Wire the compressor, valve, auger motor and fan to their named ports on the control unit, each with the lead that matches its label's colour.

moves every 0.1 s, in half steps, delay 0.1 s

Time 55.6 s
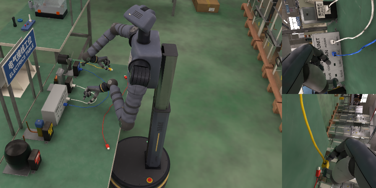C541 R457853724574564482524500597006t515532624i516561625m507545563r490542556l478542551e468771739 L429842617445564447570500428023t516479624i515427626m507456574r490460566l478461559e499824551

R492494450498480500500e462492476
R494496468500486500500e476498482
R498498484e488500490
hold
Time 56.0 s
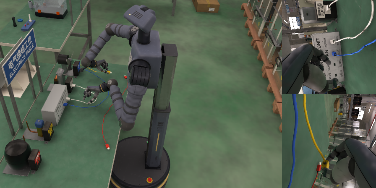C541 R456852715576565492511500599006t515532624i516561625m507545563r490542556l478542551e462770735 L429842617445564447570500428023t516479624i515427626m507456574r490460566l478461559e499824551

hold
hold
hold
hold
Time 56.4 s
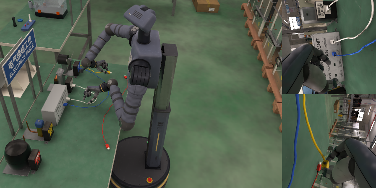C541 R456852714576565492510500599006t515532624i516561625m507545563r490542556l478542551e462770735 L429842617445564447570500428023t516479624i515427626m507456574r490460566l478461559e499824551

hold
hold
hold
hold
